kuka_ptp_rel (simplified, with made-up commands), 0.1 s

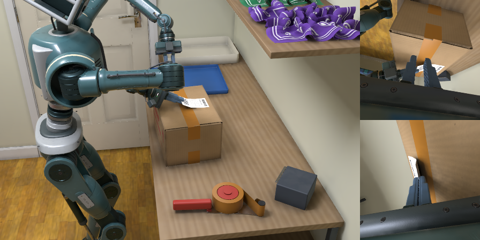R joints 93 13 -120 126 21 -101 35, 442 -36 1001, 89 -3 -45, -45 1 -89, 0. L joints 131 41 -144 107 -30 44 111, 441 138 1057, -3 -53 -85, 100 -4 -1, 16. Torso joints 447. Base. Camera 109 -1491 1828, 19 83 -53, 97 -23 -1

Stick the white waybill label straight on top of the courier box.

R: PTP_REL {A1 0.11, A2 0.04, A3 0.14, A4 0.09, A5 0.14, A6 -0.04, A7 -0.09}
R: GRIP(16.0)
